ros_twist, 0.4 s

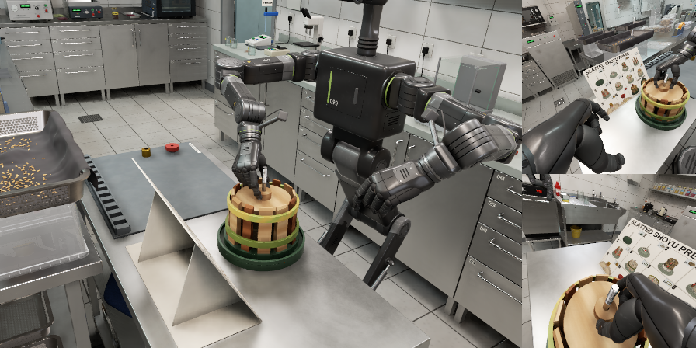R 502 122 175, -19 33 -93, 86 51 0, 26, tips 16 19 124, 16 74 126, 6 45 63, -10 43 56, -22 42 51. L 481 462 292, -18 -39 -90, -91 42 0, 43, tips 15 -7 124, 15 -87 125, 6 -44 74, -10 -40 66, -22 -39 60. Base. Camera 1166 912 741, -57 -69 -45, -78 62 5

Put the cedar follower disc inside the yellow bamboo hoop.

right_twist: {linear: {x: 0.006, y: -0.010, z: 0.030}, angular: {x: 0.00, y: 0.00, z: 0.00}}
right_gripper: {position: 0.039}
right_thumb: {thumb_x: -0.001, thumb_y: -0.028, thumb_z: 0.000}
right_index: {index_x: 0.000, index_y: 0.029, index_z: 0.000}
right_middle: {middle_x: 0.000, middle_y: -0.004, middle_z: 0.014}
right_ring: {ring_x: 0.001, ring_y: -0.003, ring_z: 0.011}
right_little: {little_x: -0.001, little_y: -0.002, little_z: 0.008}
left_twist: {linear: {x: 0.000, y: 0.000, z: 0.000}, angular: {x: 0.00, y: 0.00, z: 0.00}}
left_gripper: {position: 0.043}
left_thumb: {thumb_x: 0.000, thumb_y: 0.000, thumb_z: 0.000}
left_index: {index_x: 0.000, index_y: 0.000, index_z: 0.000}
left_middle: {middle_x: 0.000, middle_y: 0.000, middle_z: 0.000}
left_ring: {ring_x: 0.000, ring_y: 0.000, ring_z: 0.000}
left_little: {little_x: 0.000, little_y: 0.000, little_z: 0.000}
cmd_vel: {linear: {x: 0.000, y: 0.000}, angular: {z: 0.000}}
